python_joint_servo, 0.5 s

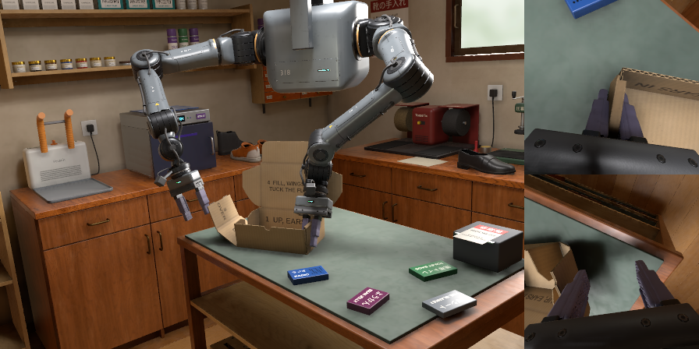R joints 84 52 -123 101 -40 4 -47, 427 -239 921, -1 34 -94, 5 -94 -34, 65. L joints 72 26 -124 104 -41 -52 -21, 425 121 866, 47 1 -88, 2 -100 0, 14. Torso joints 720. Base. Camera 1622 619 1359, -86 -45 -22, -45 89 -7
right.servo_j([1.470, 0.906, -2.141, 1.755, -0.702, 0.078, -0.821])
right.gripper.move(0.065)
left.servo_j([1.260, 0.447, -2.160, 1.813, -0.723, -0.901, -0.363])
left.gripper.move(0.014)
torso.move(0.720)
base.move(0.000, 0.000, 0.000)

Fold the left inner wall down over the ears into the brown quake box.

right.servo_j([1.475, 0.912, -2.141, 1.763, -0.707, 0.077, -0.820])
left.servo_j([1.238, 0.425, -2.218, 1.781, -0.601, -0.956, -0.418])
left.gripper.move(0.011)
torso.move(0.718)
